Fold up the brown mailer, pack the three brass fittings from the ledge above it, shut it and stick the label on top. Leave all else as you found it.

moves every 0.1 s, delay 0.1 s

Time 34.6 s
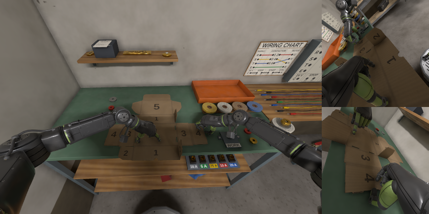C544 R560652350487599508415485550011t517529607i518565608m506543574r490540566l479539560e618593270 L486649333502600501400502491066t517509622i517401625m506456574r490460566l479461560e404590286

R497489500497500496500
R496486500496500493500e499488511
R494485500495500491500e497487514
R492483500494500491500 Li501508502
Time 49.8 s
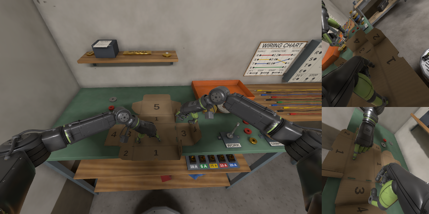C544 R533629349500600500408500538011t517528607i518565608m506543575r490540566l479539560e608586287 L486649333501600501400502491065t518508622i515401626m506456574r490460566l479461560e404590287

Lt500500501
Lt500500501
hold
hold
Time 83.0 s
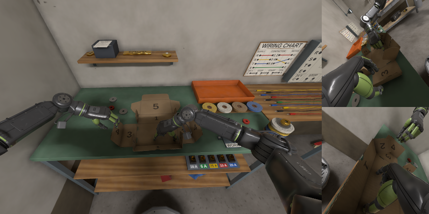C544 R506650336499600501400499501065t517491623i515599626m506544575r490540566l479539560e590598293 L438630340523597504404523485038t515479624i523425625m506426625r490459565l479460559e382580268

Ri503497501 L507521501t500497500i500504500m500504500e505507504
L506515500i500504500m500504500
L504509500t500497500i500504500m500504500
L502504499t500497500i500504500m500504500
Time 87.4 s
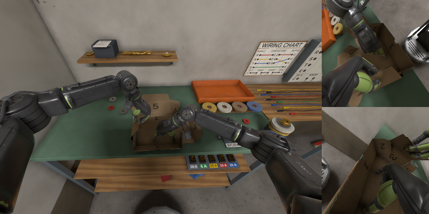C544 R505649336499600501400499501066t517491623i515599625m506544575r490540566l479539560e590598293 L470621342463593495408463486001t515463624i524447625m504446626r490457556l478458551e406565295

L467498497502500484500t500519500i500484500m499481500r500501502l500501501
L471493498502500484500i500481500m500482500r500502506l501502505
L481482498501500488500t500513500i500485500m502487499r500501505l501502504
L490473503502500492500t500503500r500503505l501501506
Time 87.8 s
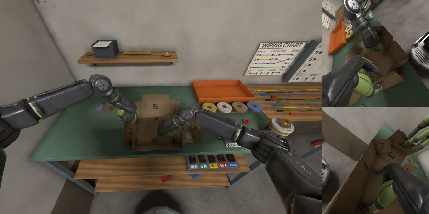C544 R505649336499600501400499501066t517491623i515599625m506544575r490540566l479539560e590598293 L459620342483599498403483485030t515477624i524434625m503431626r490458558l478459552e395568286

L499478518507502493500m502499500r500502504
L504487534512503494500l501500504
L508496543514503496500r500500502l500500502
L510501545515503498500e520504517
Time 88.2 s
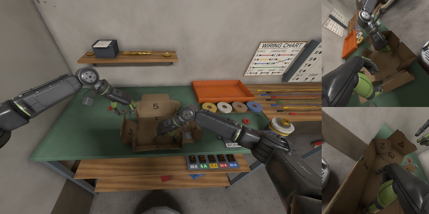C544 R505649336499600501400499501066t517490622i515599625m506544575r490540566l479539560e590598293 L458611352495599511401497487040t515481624i524426625m506426625r490461564l479461559e395568287

L512506545514502499500r500499501e523503518
L512512542513501501500r500499501
L510525533510501501500
L507534522507501501500
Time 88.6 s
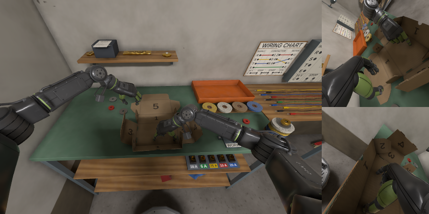C544 R505649336499600501400499501066t517490622i516599625m506544575r490540566l479539560e590598293 L462614369497596528401500489039t515480624i524426625m506426625r490460565l478461559e403570292

L503531510
L500521502502500500500
L499511499
hold
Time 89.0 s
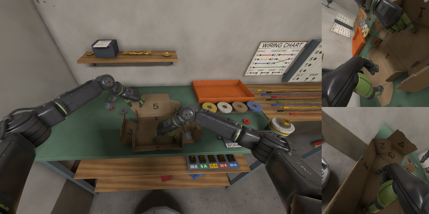C544 R505649335499600501400499501066t517490622i516599625m506544575r490540566l479539560e590598293 L464627375497594534401500490039t515480624i524426625m506426625r490460566l478461559e408577294

hold
Ri502493502
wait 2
L500499499
hold
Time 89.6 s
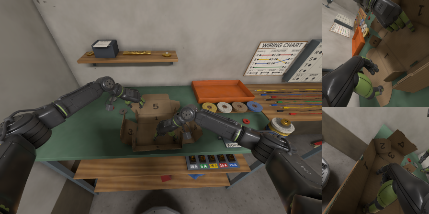C544 R505649335499600501400499501066t517491623i515599626m506544575r490540566l479539560e590598293 L464627375497594534401500490039t515480624i524426625m506426625r490460566l478460559e408577294

hold
Ri502494501
Lt500499500i500501500m500501500
L499506499t500495500i500505500m500505500
L499517498m500505500
L499523498t500496500i500505500m500505500
L500521499t500496500i500505500m500505500
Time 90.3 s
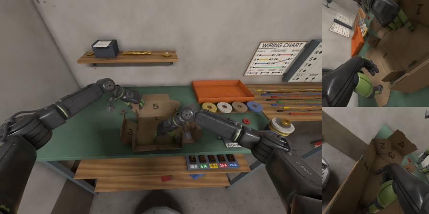C544 R505649335499600501400499501066t517491623i515599625m506544575r490540566l479539560e590598293 L464631375497594534401500490032t515477624i524430625m506430625r490460566l478461559e408579293

Ri502493502 L500517499t500496500i500505500m500505500
L500512499t500496500i500505500m500505500
Ri502492502 L499507500t500496500i500505500m500505500e502500501
Lt500496500i500505500m500505500
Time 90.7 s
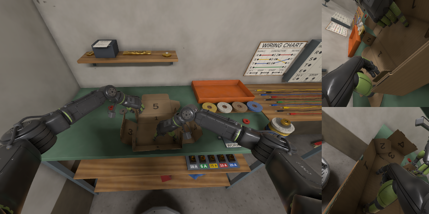C544 R505649335499600501400499501066t517491623i515599626m506544575r490540566l479539560e590598293 L464638375497594534401500490022t515473624i524436625m506436625r490460566l478460559e409583293

Lt500496500i500505500m500505500
Lt500496500i500505500m500505500
Ri503493502 Lt500496500i500505500m500505500
Lt499496500i500506500m500506500
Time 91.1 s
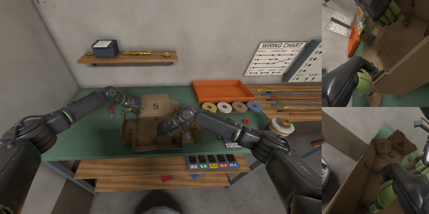C544 R505650335499600501400499501066t517491623i515599626m506544575r490540566l479539560e590598293 L464639375497594534401500490010t516467624i524442626m506443626r490460566l478460559e409582293

Lt499496500i500506500m500506500
Ri502494501 Lt500495500i500505500
Lt500495500
Ri502495501 Lt501493498i499504498m500504498
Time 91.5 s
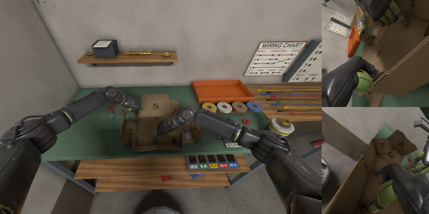C544 R505650335499600501400499501066t517491623i515599626m506544575r490540566l479539560e590598293 L464639375497594534401500490001t515464625i524448626m506448626r490460566l478460559e409582293

Lt502483493i497509496m499508495r500500498l501500498
Lt503473487i496513493m499513491r500500497
Li496514493m499513492l501500497
Lt504473488m500513493r500500497
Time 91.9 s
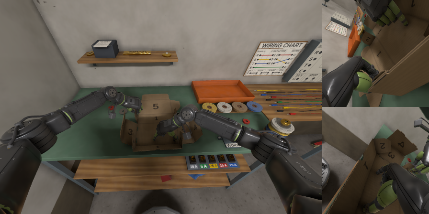C544 R505650335499600501400499501066t517491623i515599625m506544575r490540566l479539560e590598293 L464639375497594534401500490000t515462624i523449625m505449625r490460564l479460558e409582293

Li497514494r500500497l501500498
Ri503494502 Ll500500498
Lt503473488r500500497l500500498
L499499499
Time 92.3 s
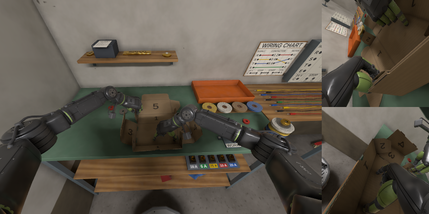C544 R505650335499600501400499501066t517491623i515599625m506544575r490540566l479539560e590598293 L464639375497594534401500490000t516462624i527450625m507450625r490460561l479460555e409582293

Ri502494501 Lr500499497l500499498
hold
Ri502495501
Lt502472487r500499499l500499498
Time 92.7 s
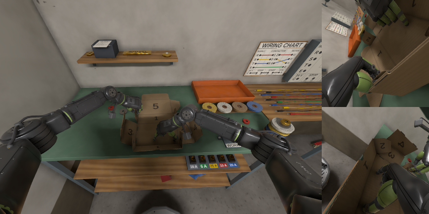C544 R505650335499600501400499501066t517491623i516599625m506544575r490540566l479539560e590598293 L464639375497594534401500489000t516462624i528450625m508450625r490460558l478460553e409582293

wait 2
Lm497512493r499499499
Ri502494502
L499499498
L500497496501500501500
Ri502494501 L500494493
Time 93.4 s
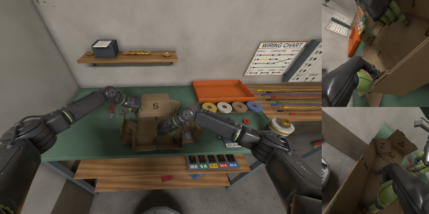C544 R505650335499600501400499501065t517491623i516599626m506544575r490540566l479539560e590598293 L464639375497594534401500489000t516462624i527450625m508450625r490458556l478458551e409582293

Ri502495501 L500492489502500500500
Ri502496501 L501491485503500500500t503472487i492514493m497511494r500499499
Ri501496501 L501490482503500500500
L502490479503501500500
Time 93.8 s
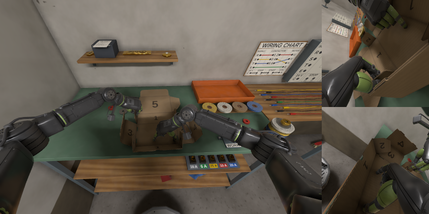C544 R505649335499600501400499501066t517491623i517599626m506544575r490540566l479539560e590598293 L464637371496592538401500489000t516462624i527450625m508450625r490458556l478458551e404581290

L503493477503501500500
L504496475503500500500
L504500474503500500500
Ri498496501 L504504474503501500500
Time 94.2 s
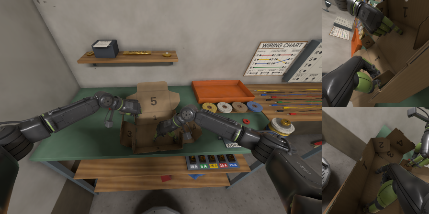C544 R505650335499600501400499500065t516491623i518599626m506544575r490540566l479539560e590598293 L465634364495590544401500489000t515463624i527451625m508451624r490457556l478458551e397580285

Ri497496500 L504509475502501500500
L503514476501501500500t507471487m497509496e491502490
Ri497496500 L503518478501501500500
Ri496496501 L502520481501500500500
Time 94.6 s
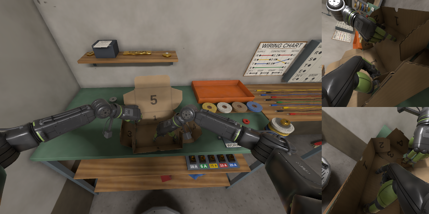C544 R505650335499600501400499500065t516491623i517600625m506544575r490540566l479539560e590598294 L466635356495587550401500489000t513463624i527451625m507451624r490457556l478458551e391580281

Ri496495501 L501520485500500500500t509470486i493514493
Ri497494501 L500518489
Ri497494501 L500514494499501501500
Li500514494m501511494
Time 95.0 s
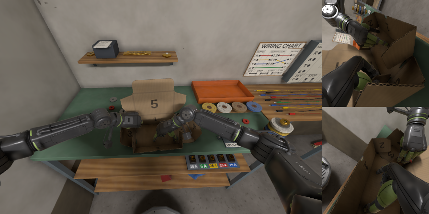C544 R505650335499600501400499500065t514492623i516600625m506544575r490540566l479539560e590598294 L466640350495585552401501489000t513462624i520449625m504450625r490457556l478458551e389583278

hold
Ri497493501
Lt505472487i493516492
R504503504499501496500 L499506501i491517492
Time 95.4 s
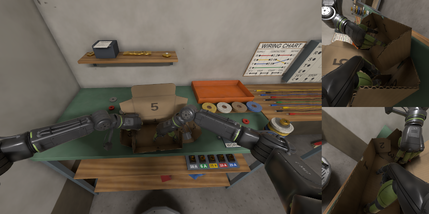C544 R505650335499600501400499499065t515491623i516600625m506544575r490540566l479539560e590598294 L466641349495585553401500490000t517462624i528450625m504451625r490457556l478458551e389583277

R506484511499500496500
R505464518t501499501 Lt505472487i495516492
R503452517500499499500t498497501i501505499
R506454509499501503500i502511498
